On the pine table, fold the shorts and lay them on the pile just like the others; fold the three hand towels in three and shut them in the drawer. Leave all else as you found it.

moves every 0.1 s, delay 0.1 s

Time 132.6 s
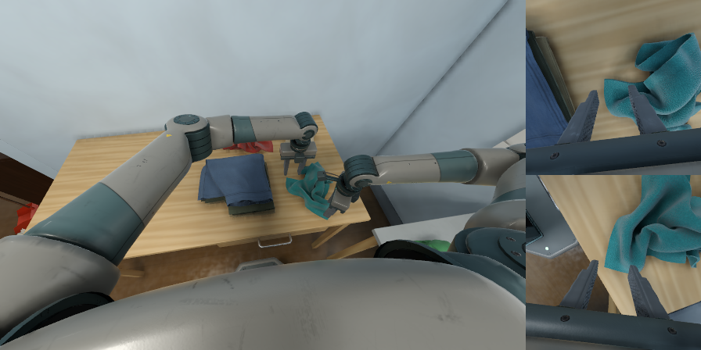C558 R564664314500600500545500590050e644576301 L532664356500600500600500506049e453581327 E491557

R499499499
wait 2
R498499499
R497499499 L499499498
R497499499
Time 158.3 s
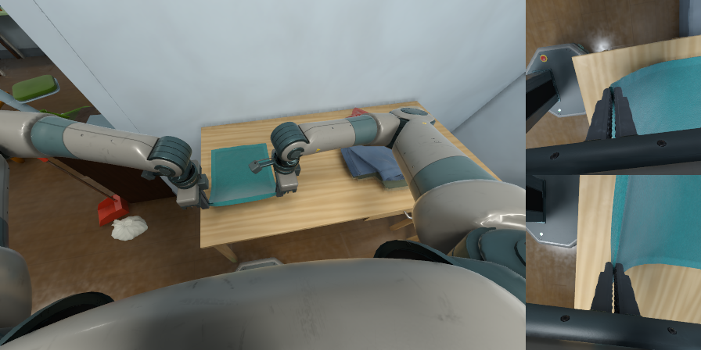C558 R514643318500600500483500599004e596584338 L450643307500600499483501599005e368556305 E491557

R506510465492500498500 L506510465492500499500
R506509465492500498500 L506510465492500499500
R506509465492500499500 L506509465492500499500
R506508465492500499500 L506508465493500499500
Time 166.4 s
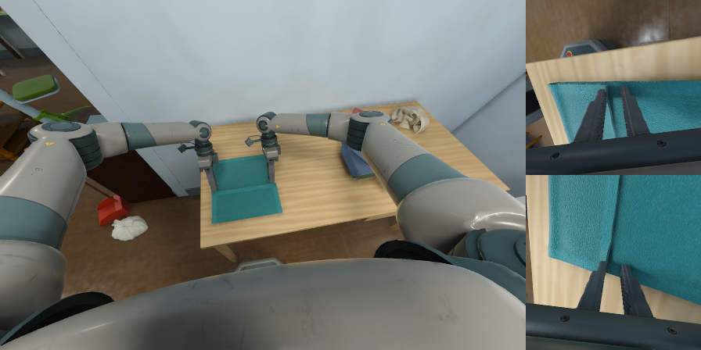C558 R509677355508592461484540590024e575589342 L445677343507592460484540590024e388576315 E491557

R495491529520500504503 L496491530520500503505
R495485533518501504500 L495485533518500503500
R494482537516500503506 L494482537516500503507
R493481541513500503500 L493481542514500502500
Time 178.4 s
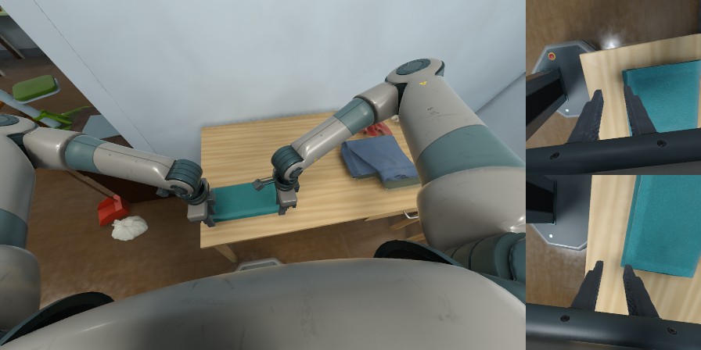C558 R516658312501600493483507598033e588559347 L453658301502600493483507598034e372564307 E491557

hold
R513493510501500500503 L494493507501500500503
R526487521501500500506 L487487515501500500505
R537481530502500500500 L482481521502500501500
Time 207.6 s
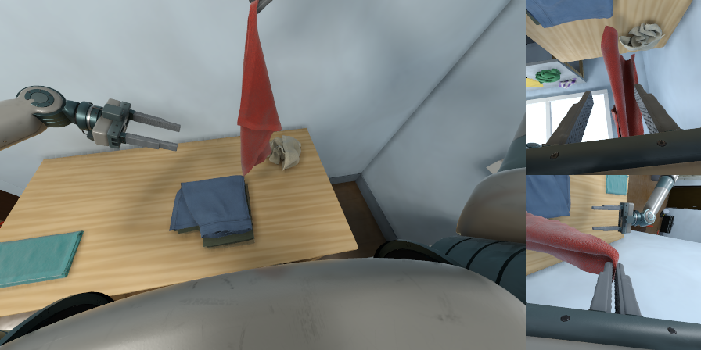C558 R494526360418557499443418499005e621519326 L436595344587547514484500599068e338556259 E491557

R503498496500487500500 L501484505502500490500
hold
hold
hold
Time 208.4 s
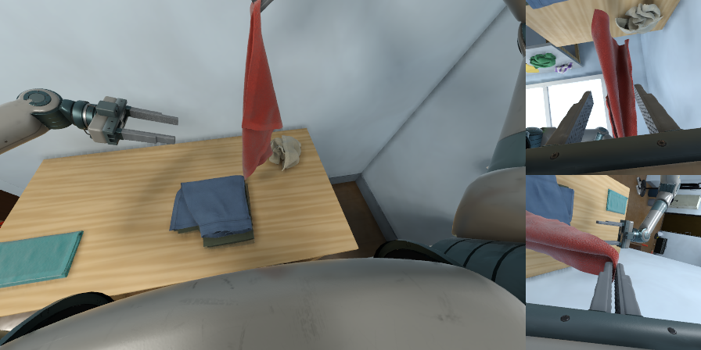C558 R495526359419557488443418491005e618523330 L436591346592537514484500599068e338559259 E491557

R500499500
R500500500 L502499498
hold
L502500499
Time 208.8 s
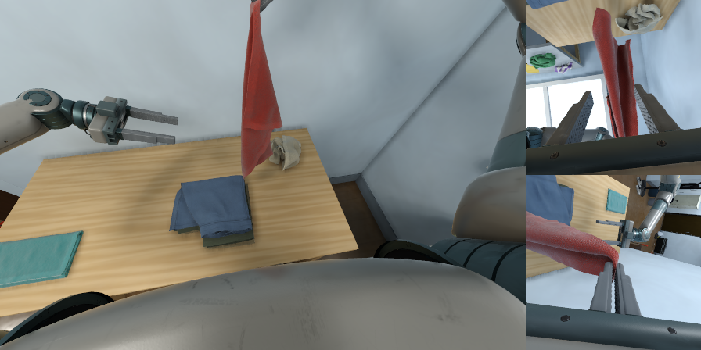C558 R495526360419557488443418492005e617522330 L436591346592537514484500599068e338559259 E491557

hold
hold
L501499499
hold
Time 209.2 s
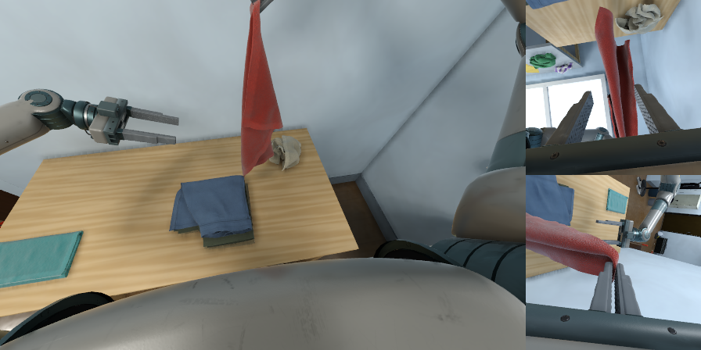C558 R495526360419557488443418492005e617523330 L436591346592537514484500599068e338559259 E491557

hold
hold
hold
hold
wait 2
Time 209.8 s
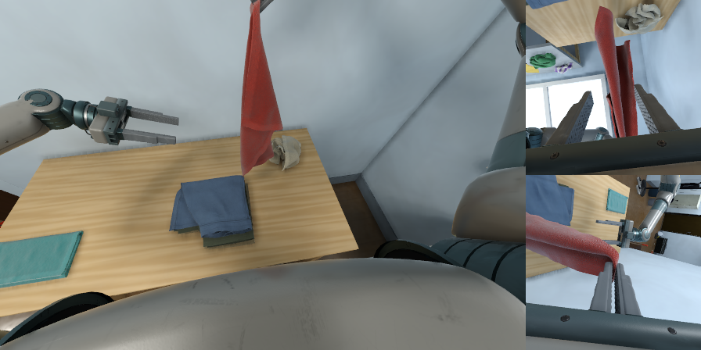C558 R495526360419557488443418492005e617523330 L436591346592537514484500599068e338559259 E491557

hold
hold
hold
hold
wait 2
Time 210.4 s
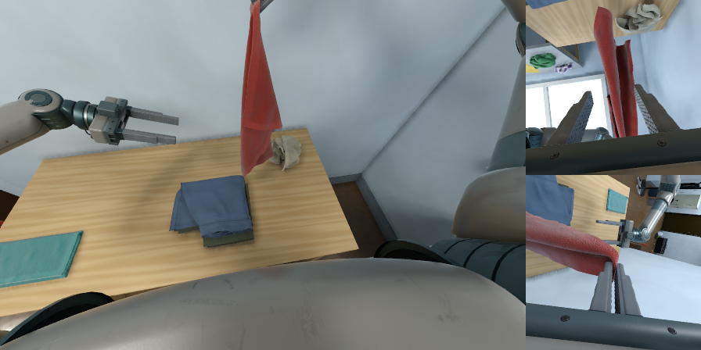C558 R495526360419557488443418492005e617523330 L436591346592537514484500599068e338559259 E491557

hold
hold
hold
hold
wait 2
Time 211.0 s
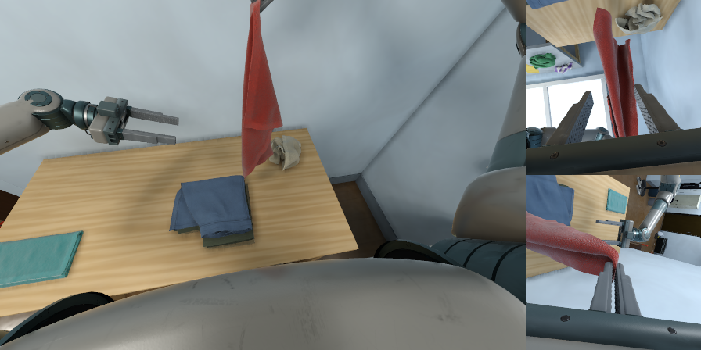C558 R495526360419557488443418492005e617523330 L436591346592537514484500599068e338559259 E491557

hold
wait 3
L514503492500500498503
L527506485501500497505e501504502
Re499498500 L538509479501500496500
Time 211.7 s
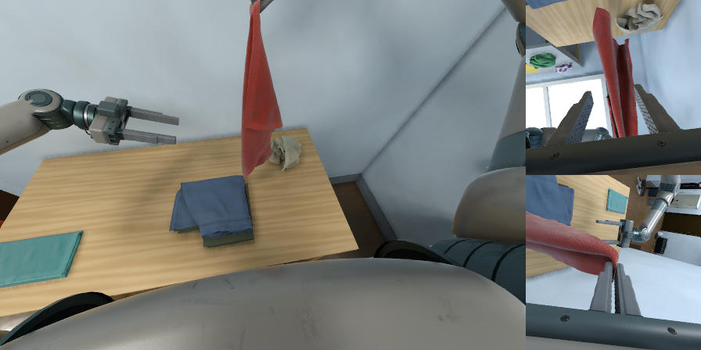C558 R495526360419557488443418492005e617523330 L437591345592537514484500599071e339559259 E491557

L542510478501500495500
L542510479501500495500
L542510480501500494503e506521508
L541509482501500495500e507524509
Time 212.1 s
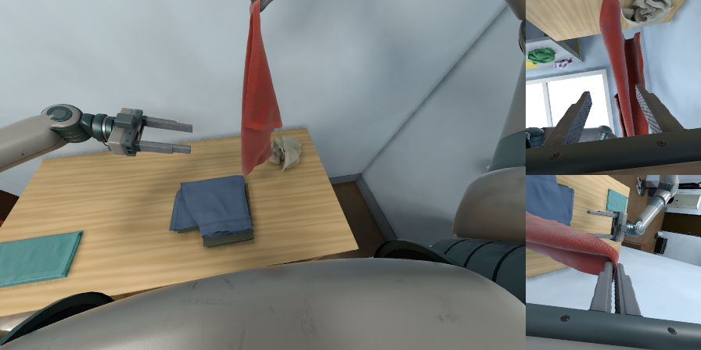C558 R495526360419557488443418492005e617522330 L449595339593532515484500599073e339561259 E491557

L541508484501500495500e508524511
L540506486500500495500e509521514
L539505488501500494504
L538504491501500494500
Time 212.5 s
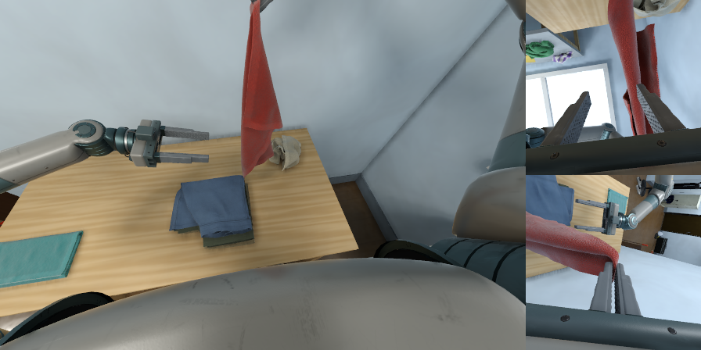C558 R495526360419557488443418492005e617522330 L462597335595527515485500599076e341568262 E491557

L538503493501500495500
L538503496501500496500
L539503497
L540503499500500499500
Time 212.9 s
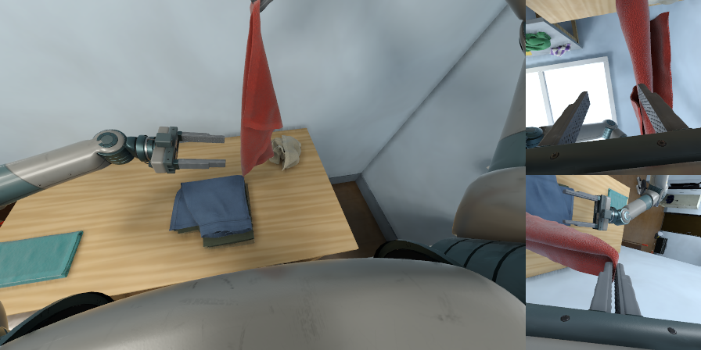C558 R495526360419557488443418492005e617522330 L473599333596522515485500599080e344574267 E491557

L540502500
L539501501e519497536
L536501501e519495534
L530501501e517494530
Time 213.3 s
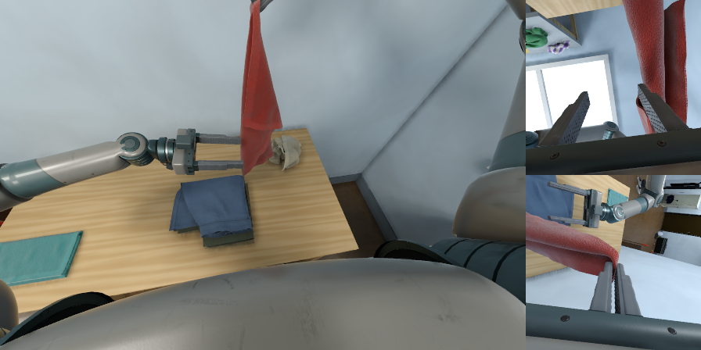C558 R495526360419557488443418492005e617522330 L485600333597521515485500599080e349575277 E491557

L524501501
R500499498 L516500504
L510499508
L504499514
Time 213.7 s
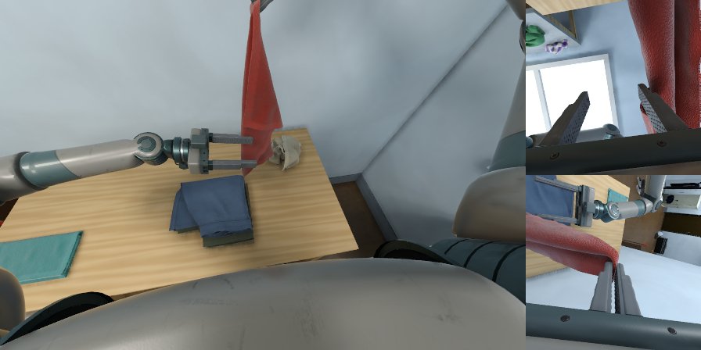C558 R495526360419557488443418492005e617522330 L494600334597521515485500599080e354573285 E491557

L502499517
L500499518
L498499518
L498498516
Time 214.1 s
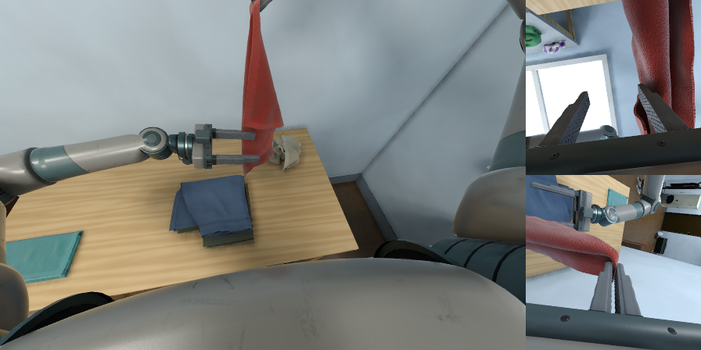C558 R495526360419557488443418492005e617522330 L495600339597521515485500599080e356575288 E491557

L498498515
L498498514
L498498514
L498498513
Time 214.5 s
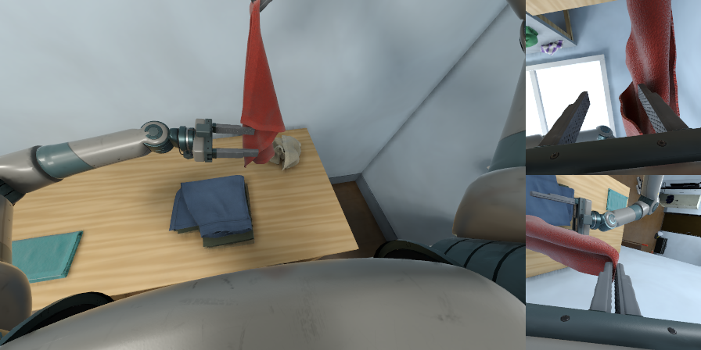C558 R495526360419557488443418492005e617522330 L494600344597521515485500599080e357576289 E491557

L498497512e505502505
L498498509e504501504
Le503498504
hold
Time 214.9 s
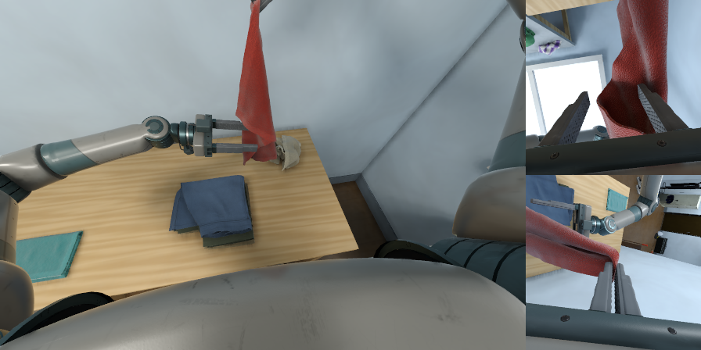C558 R495526360419557488443418492005e617522330 L493600348597521515485500599080e358577290 E491557

hold
hold
hold
hold
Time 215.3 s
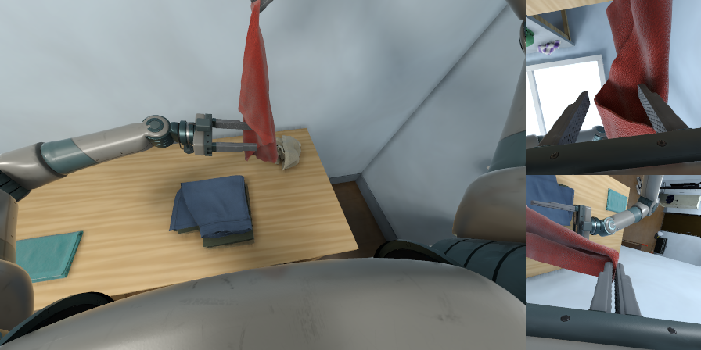C558 R495526360419557488443418492005e617522330 L493600349597521515485500599080e359576290 E491557

hold
hold
L500498498
hold
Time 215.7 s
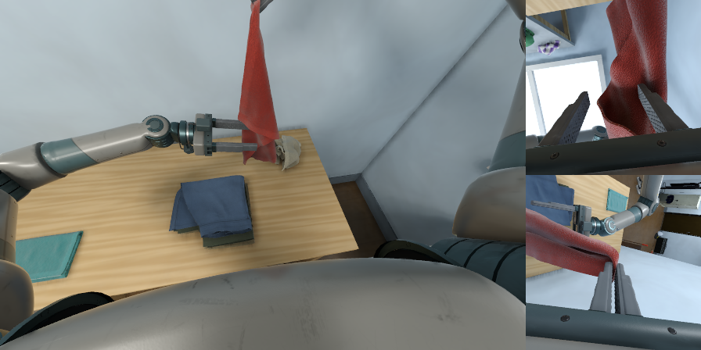C558 R495526360419557488443418492005e617522330 L493600349597521515485500599080e359576290 E491557

hold
hold
hold
hold
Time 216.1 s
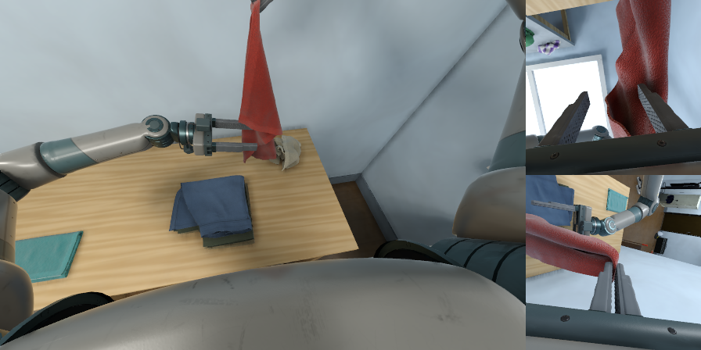C558 R495526360419557488443418492005e617522330 L493600349597521515485500599080e358576290 E491557

hold
hold
hold
hold
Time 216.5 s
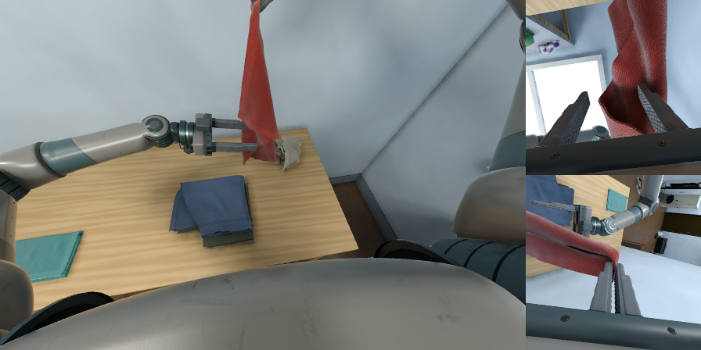C558 R495526360419557488443418492005e617522330 L493600349597521515485500599080e358576290 E491557

hold
hold
hold
hold
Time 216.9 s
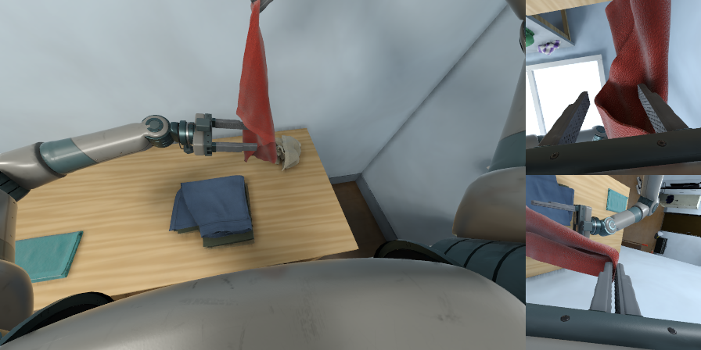C558 R495526360419557488443418492005e617522330 L493600349597521515485500599080e358576290 E491557

hold
hold
hold
hold
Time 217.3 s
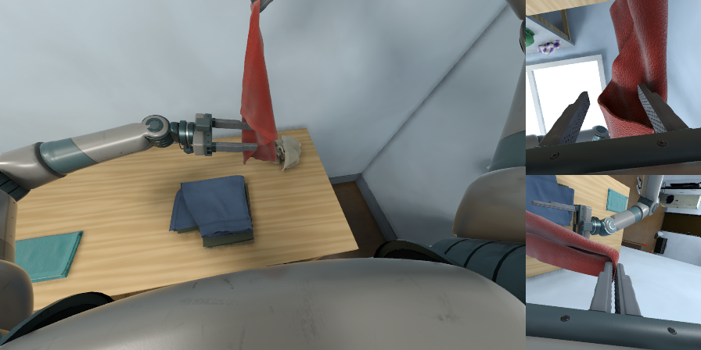C558 R495526360419557488443418492005e617522330 L493600349597521515485500599080e358576290 E491557

hold
hold
hold
hold
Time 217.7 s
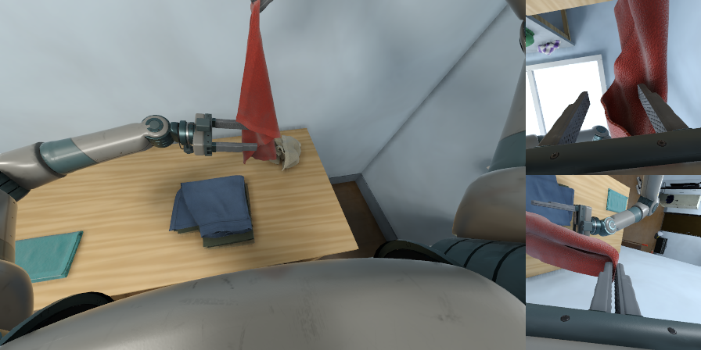C558 R495526360419557488443418492005e617522330 L493600349597521515485500599080e358576290 E491557

hold
hold
hold
hold
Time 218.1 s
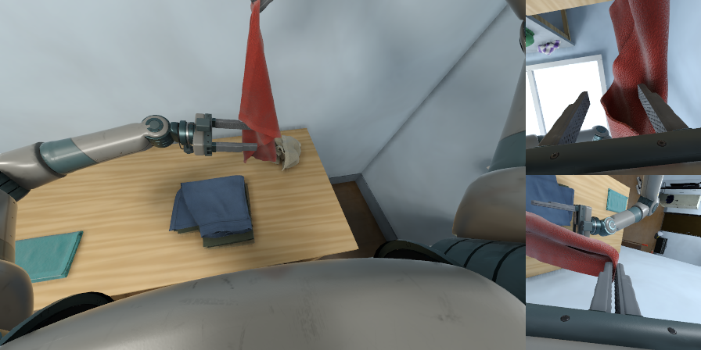C558 R495526360419557488443418492005e617522330 L493600349597521515485500599080e358576290 E491557

hold
hold
hold
hold
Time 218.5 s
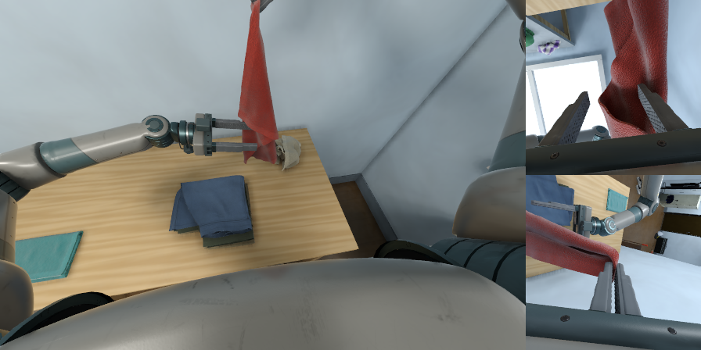C558 R495526360419557488443418492005e617522330 L493600349597521515485500599080e358576290 E491557

hold
hold
hold
hold
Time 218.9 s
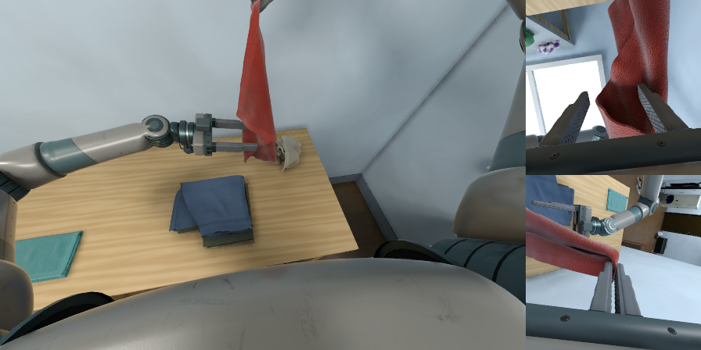C558 R495526360419557488443418492005e617522330 L493600349597521515485500599080e358576290 E491557

hold
hold
hold
hold
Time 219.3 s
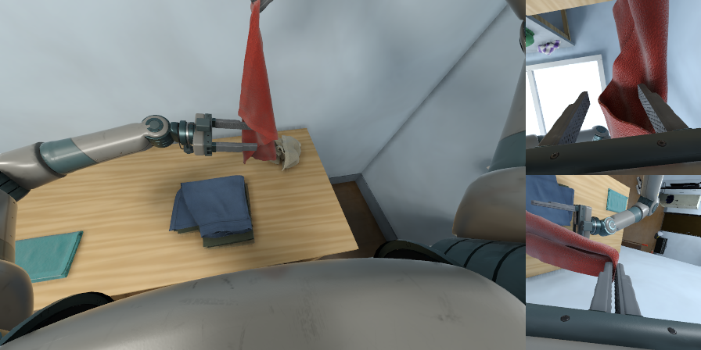C558 R495526360419557488443418492005e617522330 L493600349597521515485500599080e358576290 E491557

hold
hold
hold
hold
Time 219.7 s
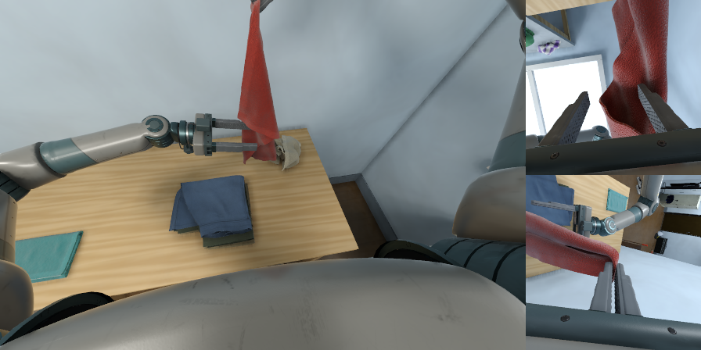C558 R495526360419557488443418492005e617522330 L493600349597521515485500599080e358576290 E491557

hold
hold
hold
hold
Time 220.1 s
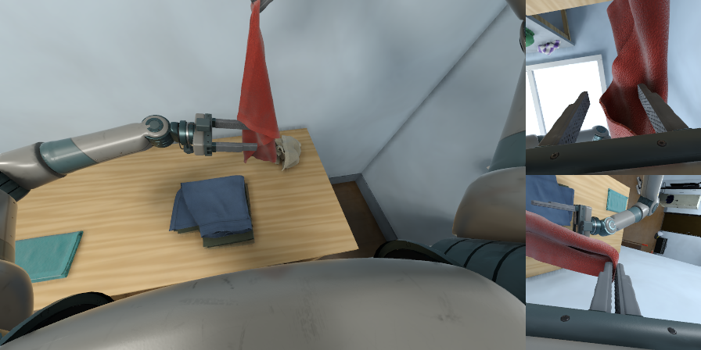C558 R495526360419557488443418492005e617522330 L493600349597521515485500599080e358576290 E491557

hold
hold
hold
L499494501
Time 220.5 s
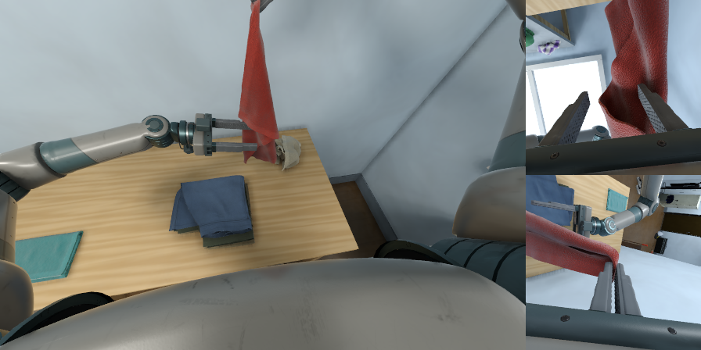C558 R495526360419557488443418492005e617522330 L493600349597521515485500599080e358576290 E491557

L498488504
L497483506
L497481506
L497481504
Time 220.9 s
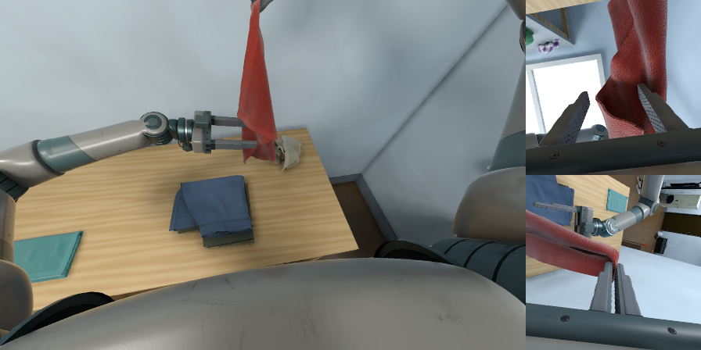C558 R495526360419557488443418492005e617522330 L493597350597521515485500599080e358575291 E491557

L497480503
L497480502
L497479501
L496479500
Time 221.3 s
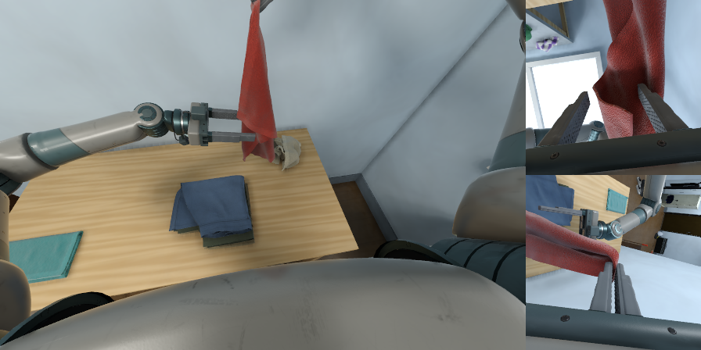C558 R495526360419557488443418492005e617522330 L492591351597521515485500599080e358571291 E491557

L496479499
L496479499e498495499
L496479499
L497484499
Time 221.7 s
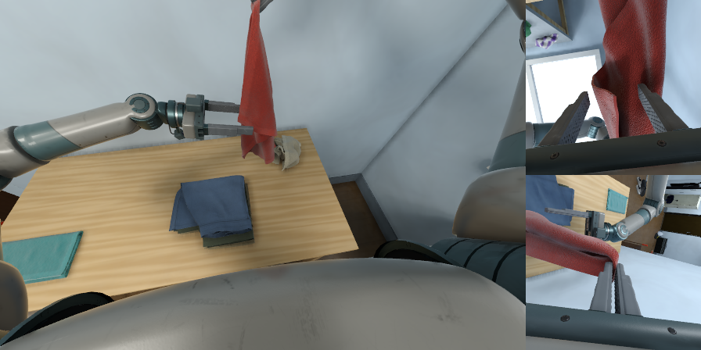C558 R495526360419557488443418492005e617522330 L491585352597521515485500599080e357568291 E491557

hold
hold
hold
hold
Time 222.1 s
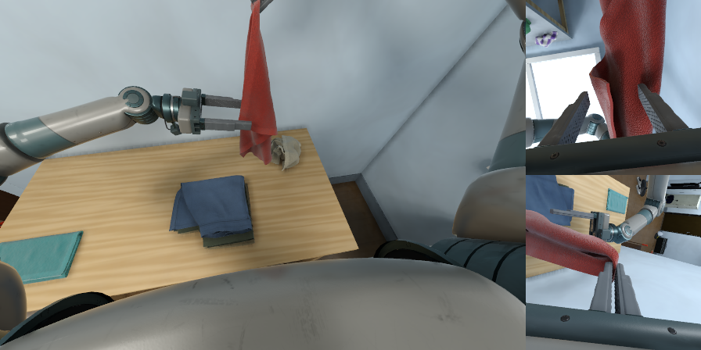C558 R495526360419557488443418492005e617522330 L490582352597521515485500599080e356566291 E491557

hold
hold
hold
hold
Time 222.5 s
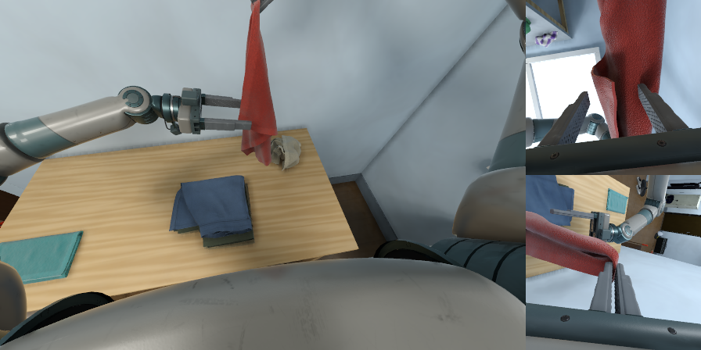C558 R495526360419557488443418492005e617522330 L490582352597521515485500599080e356567291 E491557

hold
hold
hold
hold
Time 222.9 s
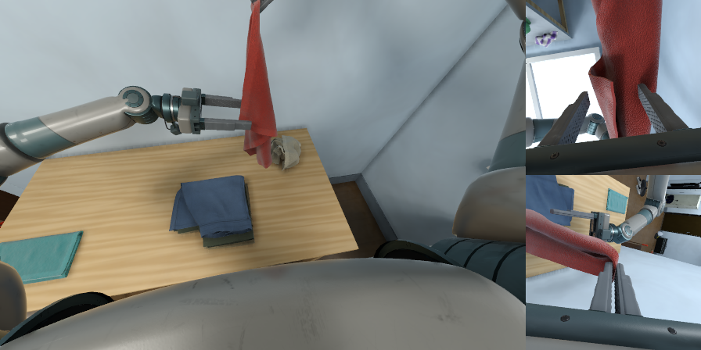C558 R495526360419557488443418492005e617522330 L490582352597521515485500599080e356567291 E491557

hold
hold
hold
hold
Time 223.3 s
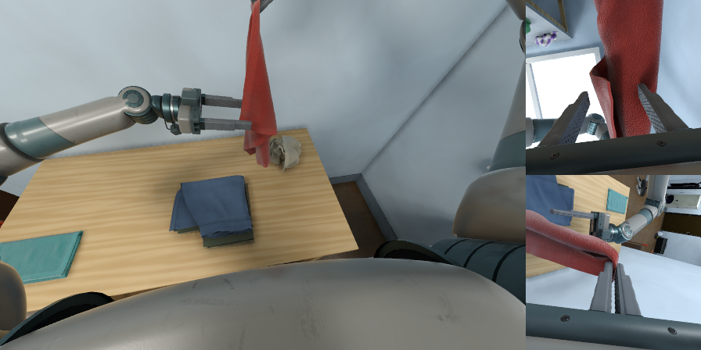C558 R495526360419557488443418492005e617522330 L490582352597521515485500599080e356567291 E491557

L500500498500500500480
L500501498500500500460
hold
hold
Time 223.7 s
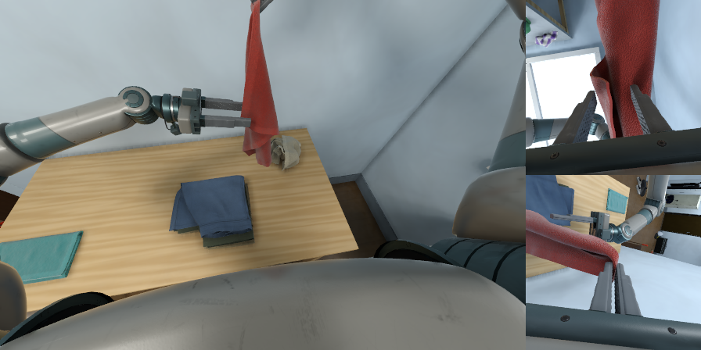C558 R495526360419557488443418492005e617522330 L490582352597521515485500599042e356567291 E491557

hold
L501499499500500500480
hold
L501499499500500500480
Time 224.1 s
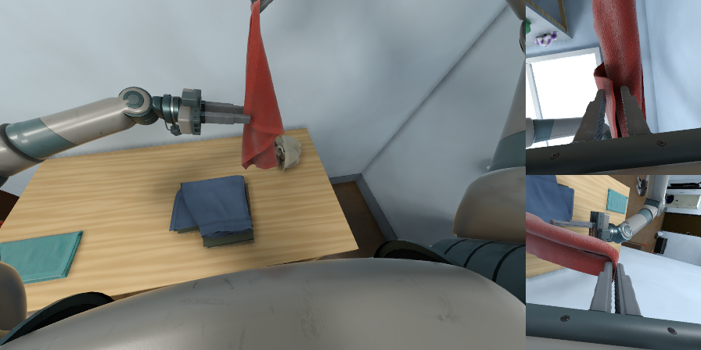C558 R495526360419557488443418492005e617522330 L490582352597521515485500599020e356567290 E491557

hold
hold
hold
hold
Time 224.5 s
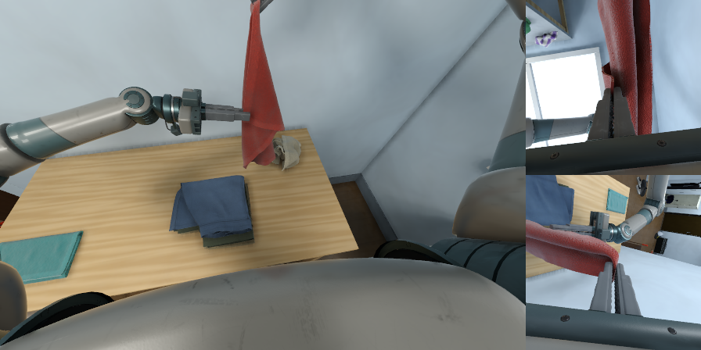C558 R495526360419557488443418492005e617522330 L490582352597521515485500599003e356567291 E491557

hold
hold
hold
R501499498500505500500 L494496497501498504500
